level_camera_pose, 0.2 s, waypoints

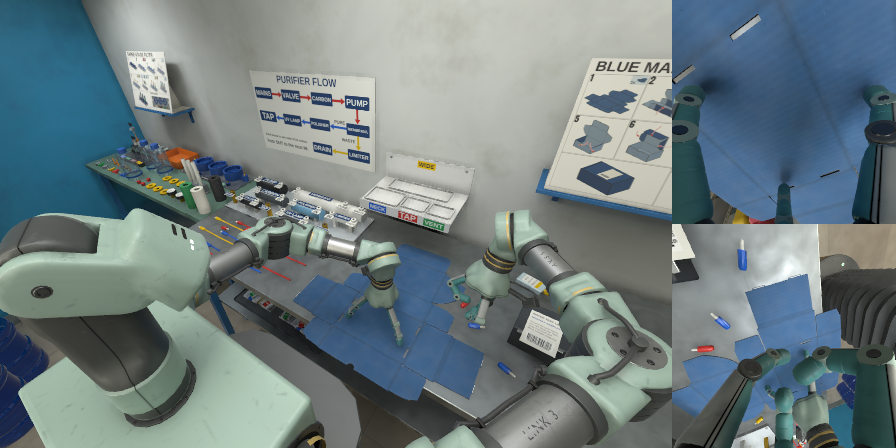R 270 623 451, -23 97 -10, -95 -25 -17, 9, tips 0 0 147, 17 9 108, -17 10 108. L 75 766 560, 0 100 0, 57 0 82, 142, tips 0 96 139, 83 -48 140, -83 -48 140. Base. Camera 784, -5 59 80, 100 8 0
R567656363477597490405475483009t500500500i500500500m500500500 L519692390500600500557500582142t500500500i500500500m500500500 B500500500

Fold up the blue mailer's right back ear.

R567656363477597490405475483010 L519696390500600500557500582142
